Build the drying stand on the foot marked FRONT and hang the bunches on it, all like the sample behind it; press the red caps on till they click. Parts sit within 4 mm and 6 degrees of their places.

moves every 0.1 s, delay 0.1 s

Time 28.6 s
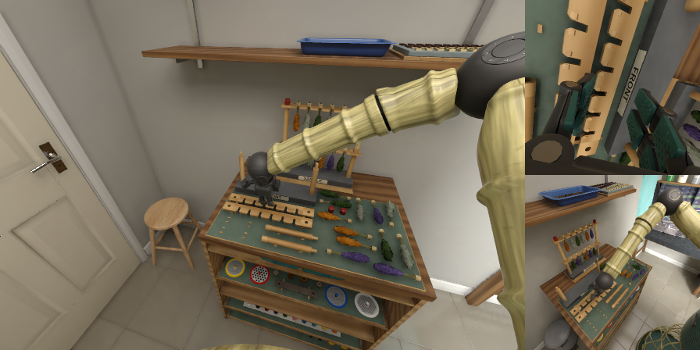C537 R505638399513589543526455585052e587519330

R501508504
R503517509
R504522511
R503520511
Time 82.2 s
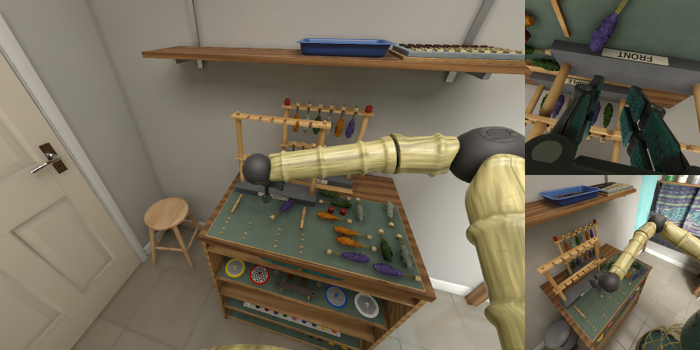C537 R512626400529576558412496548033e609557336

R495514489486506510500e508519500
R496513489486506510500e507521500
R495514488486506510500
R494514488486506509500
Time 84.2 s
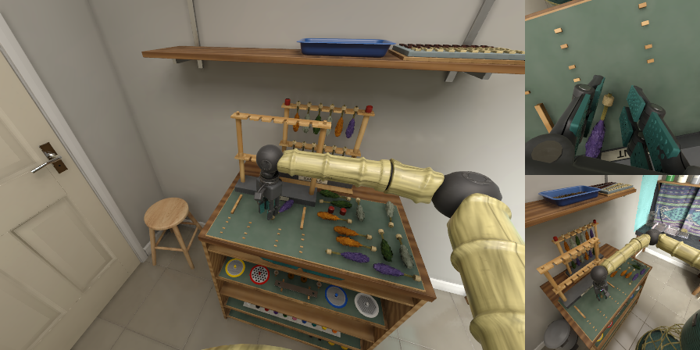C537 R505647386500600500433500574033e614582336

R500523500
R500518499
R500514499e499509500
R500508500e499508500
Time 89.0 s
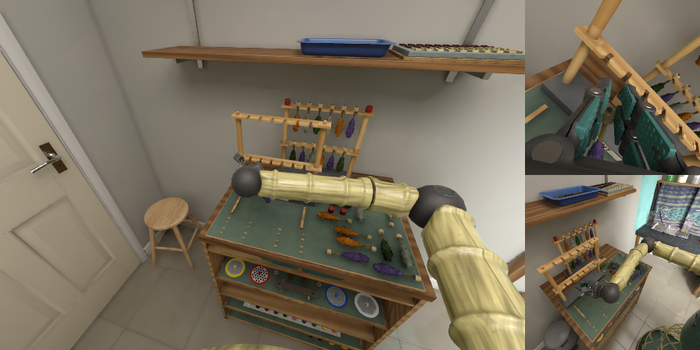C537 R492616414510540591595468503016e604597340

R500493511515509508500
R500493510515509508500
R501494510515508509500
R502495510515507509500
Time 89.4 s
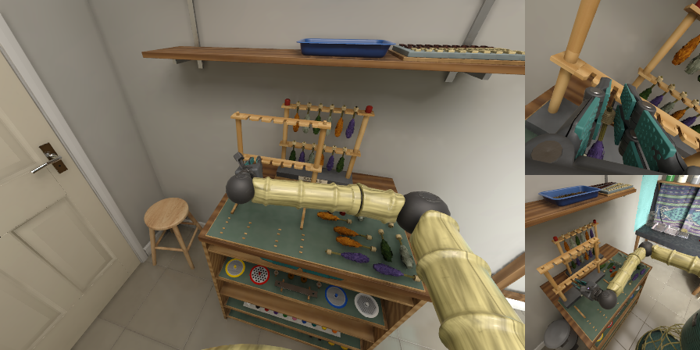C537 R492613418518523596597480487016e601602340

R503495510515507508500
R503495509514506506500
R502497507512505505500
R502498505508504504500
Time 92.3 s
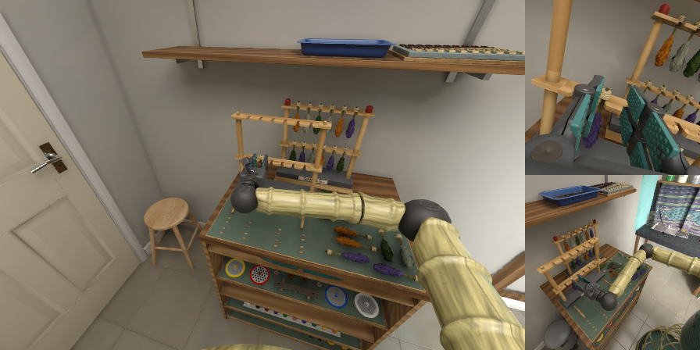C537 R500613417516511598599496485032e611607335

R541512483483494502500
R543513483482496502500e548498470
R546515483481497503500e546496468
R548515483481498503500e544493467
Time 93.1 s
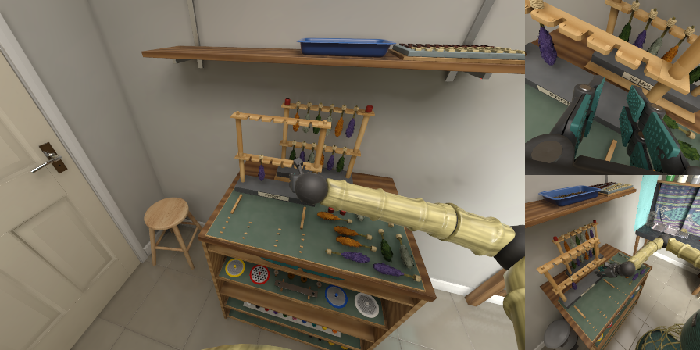C537 R536624402503558582600500496032e645601310

R550514484481502502500e529491467
R550514484481502502500e526492468
R549514485482503502500e524491469
R549514485482504502500e521492471
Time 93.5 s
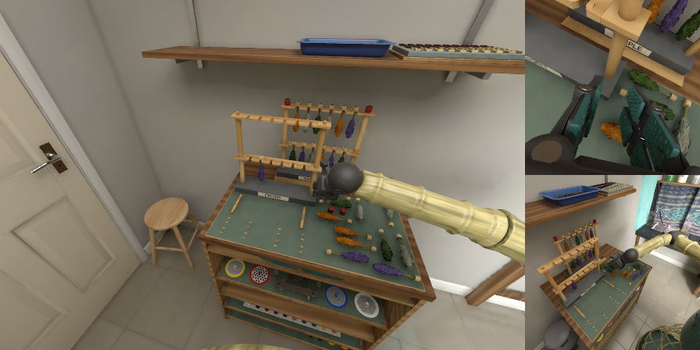C537 R557630395502578563600503494032e658597296

R550513484481504502500e518493473
R549513484481504502500e515494476
R549512484482505502500e514496476
R549512484482505502500e512497478
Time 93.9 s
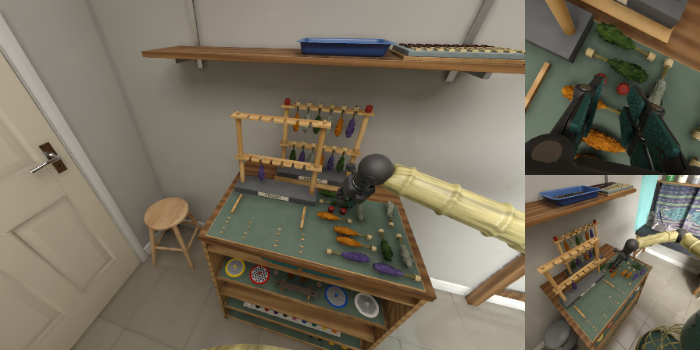C537 R579636387501592540599504487032e666594283

R549512483482505501500e510497481
R547512483482505501500e507496486
R542510486484505501500e506498488
R534508488487505500500e504498492
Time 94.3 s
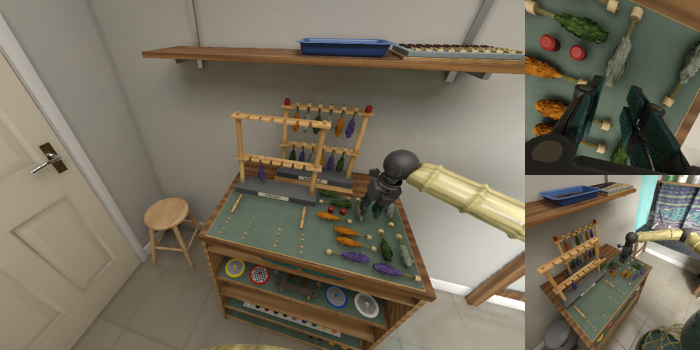C537 R600641380500599515598503479032e670593274

R523506492491504499500e502499496
R513503496495502499500e500501499
R505501498
R501500499499500500500
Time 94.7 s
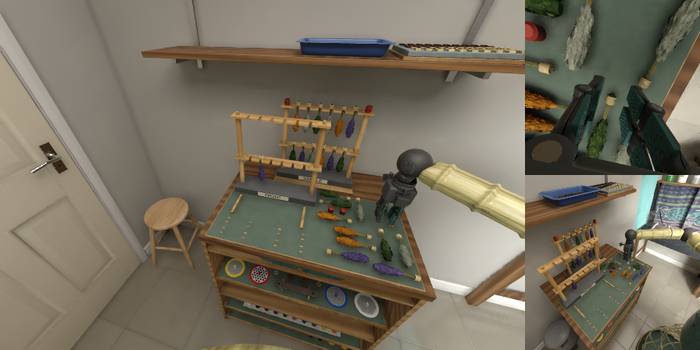C537 R611644376500600501596501473032e671593271

hold
hold
R499509500500501499500
R500518500
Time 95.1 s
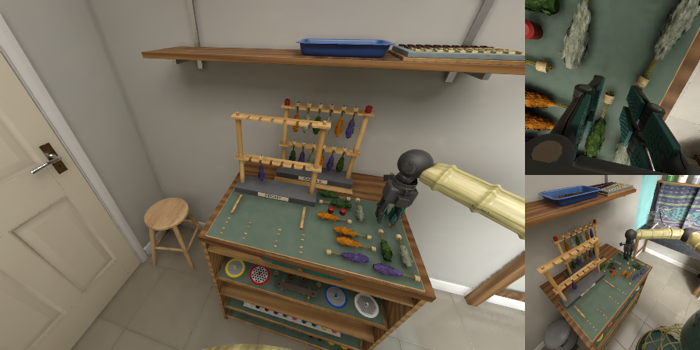C537 R611644375499600500596501473032e671594271

R500524500
R500524500
R499519500
R499512500
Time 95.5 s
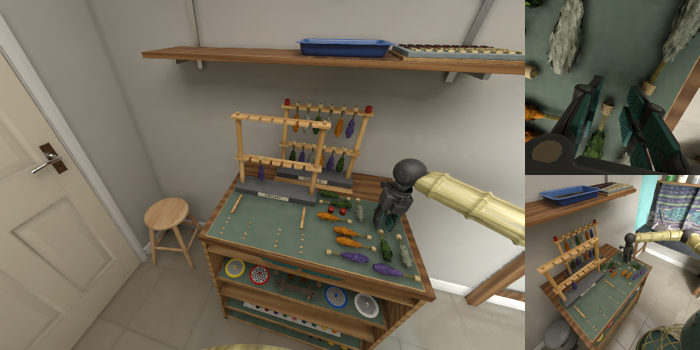C537 R612654375500600499596500473032e671596271

R499507500
R499503500
R499501500
R499500500500500500482
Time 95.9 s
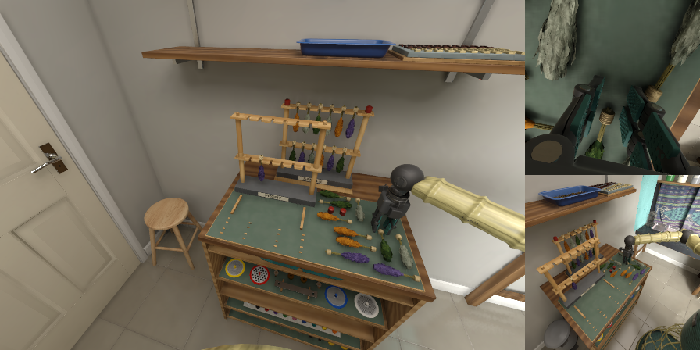C537 R611658376500600500596500473032e671597271

hold
hold
hold
R500498499
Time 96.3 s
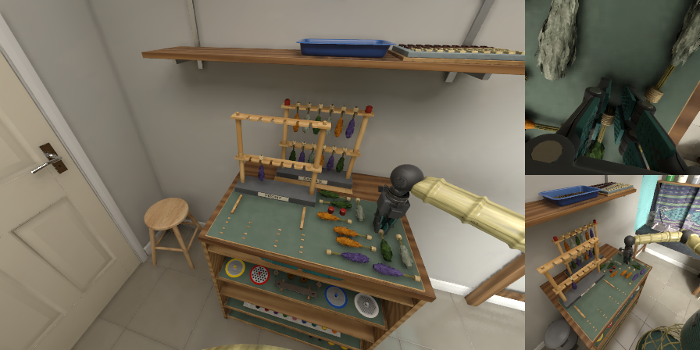C537 R611658376500600500596500473016e671597271

R500490499
R499481500500501500500e501495500
R494473502502505500500e500494502
R486470503505508499500e500494502
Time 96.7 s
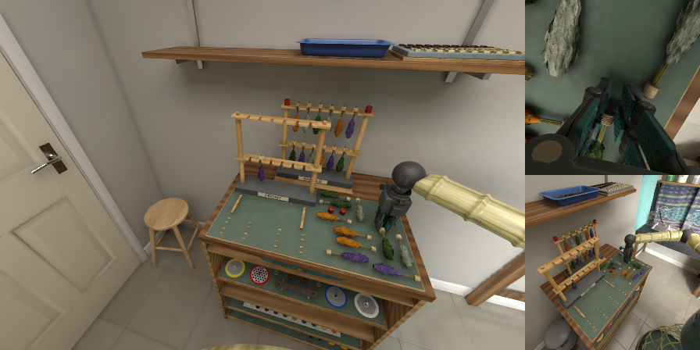C537 R611652375500600500596500471016e671595271

R474467507509510498500e498492507
R462469509512511497500e494492515
R455473512514509496500e492495519
R452475513515506496500e487496526
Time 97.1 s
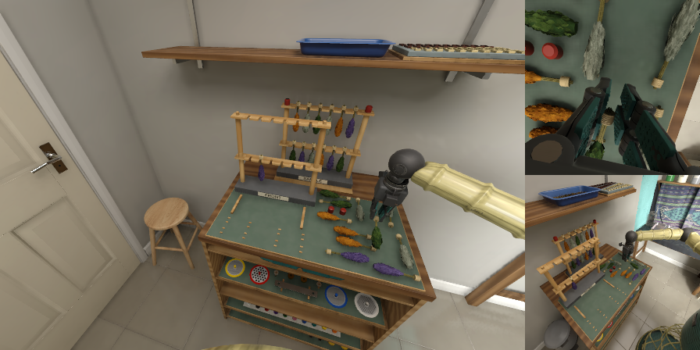C537 R601640378503599512591502459016e670592275

R451478514516504495500e485497529
R451481514516504495500e482497532
R451482515516503495500e478498535
R450483515516502494500e476497537
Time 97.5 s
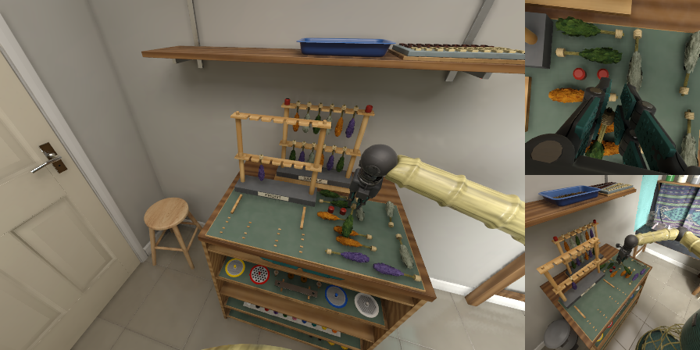C537 R580630385513593534588506452016e664591287

R450484515516501494500e472496539
R450485516515500494500e470498539
R450485517515499493500e466498540
R449488517516499493500
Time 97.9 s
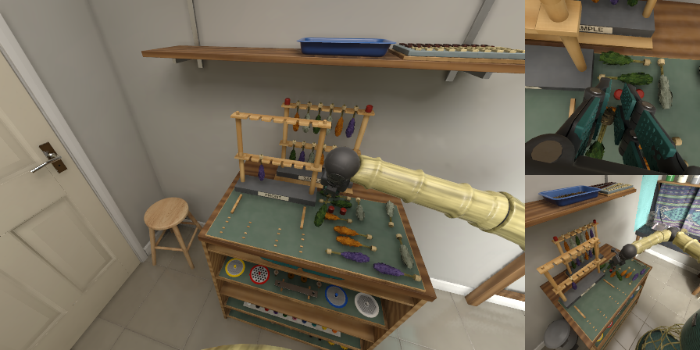C537 R559623392522581554588509452016e652589304

R450489517516499493500
R450488518516499493500
R450488519516499493500
R449489519516498492500e453498534
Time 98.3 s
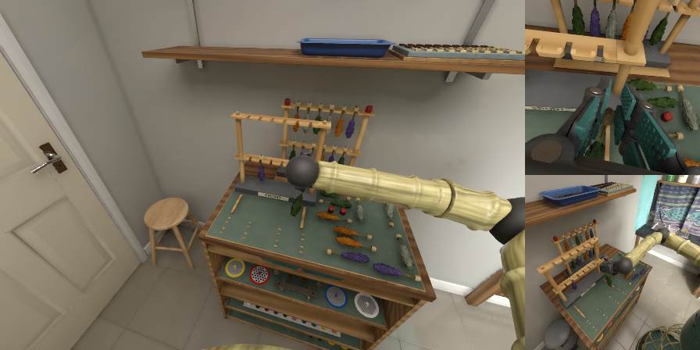C537 R534617401529561574589510456016e630587326

R450490520516497492500e455497530
R451492521516497492500
R451492522516497491500
R450493523516496491500
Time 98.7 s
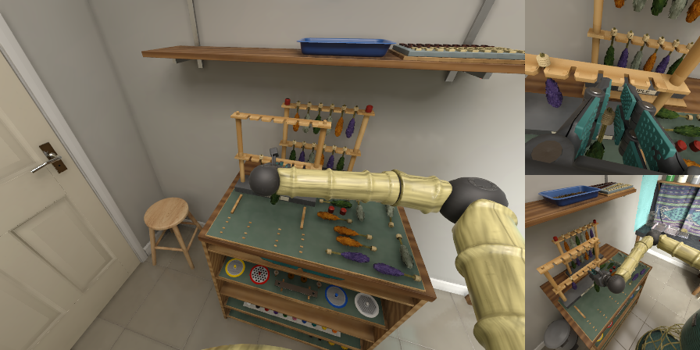C537 R513613410533537587592508462016e609584339

R451494523516495491500
R453495524515496491500
R459497522513496491500
R466499519511496492500
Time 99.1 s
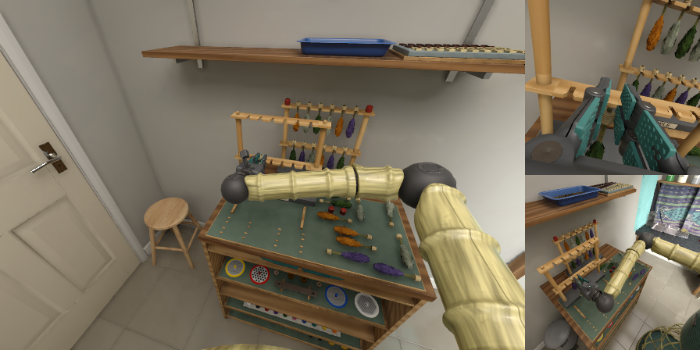C537 R494610419532515594594504467016e593581345

R478499513508497495500
R488499508505498497500
R496500504
hold
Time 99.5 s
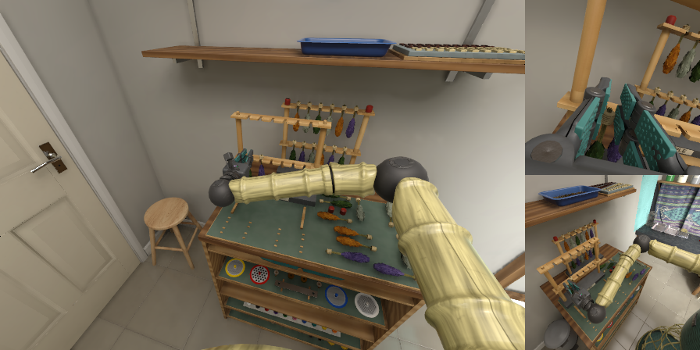C537 R484610425529500596596500471016e582580348

hold
hold
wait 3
R501500500
hold
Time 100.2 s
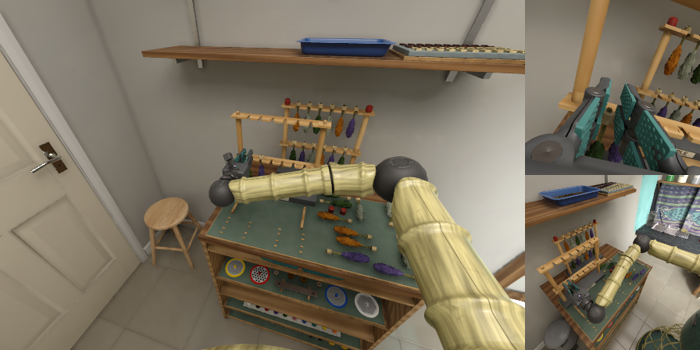C537 R483610426528500596596499472016e582580348

R500500500
hold
hold
R501501506
R503502513
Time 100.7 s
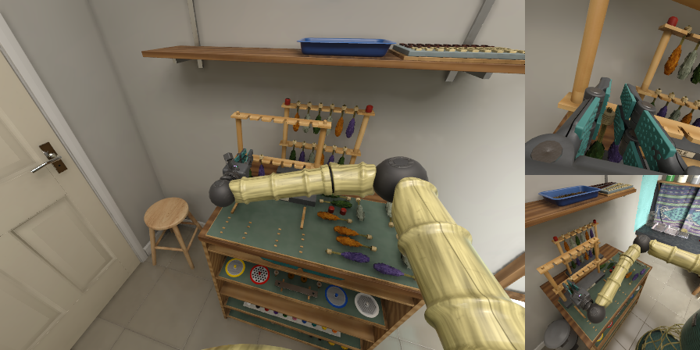C537 R484610426528500596596499472016e582580348

R505501518
R505500519
R504500516
R503500512
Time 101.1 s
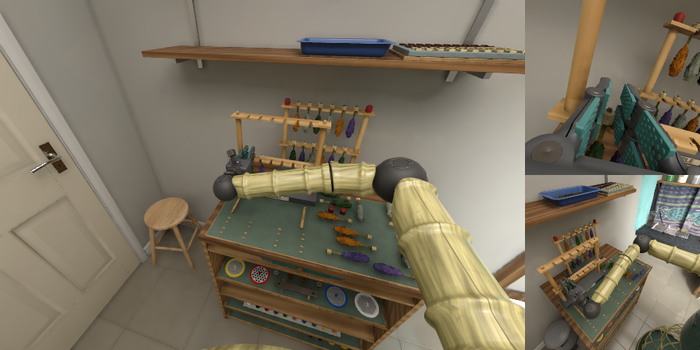C537 R486611434528500596596499472016e582580348

R502501507
R501502502500500500512
R500502500
hold
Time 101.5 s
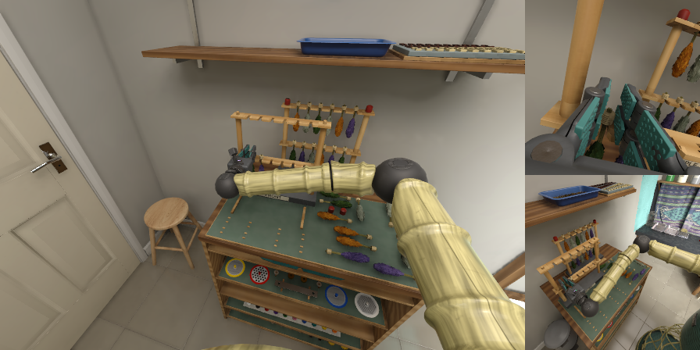C537 R486611436528500596596499472029e582581348

hold
R499500498
R497499491
R495498482
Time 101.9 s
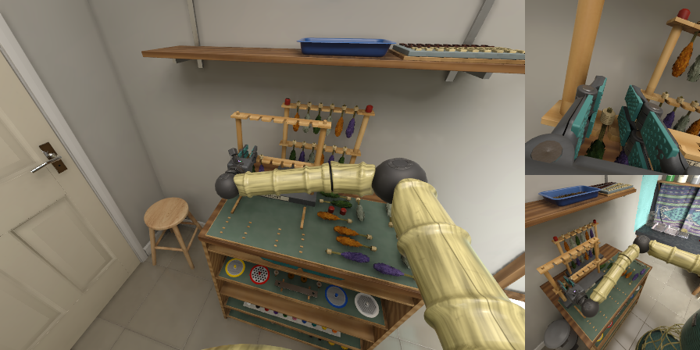C537 R486612436528500596596499472028e582581348

R493497474500498499500
R493497471500496497500
R497498477501492494500
R500501486501487491500
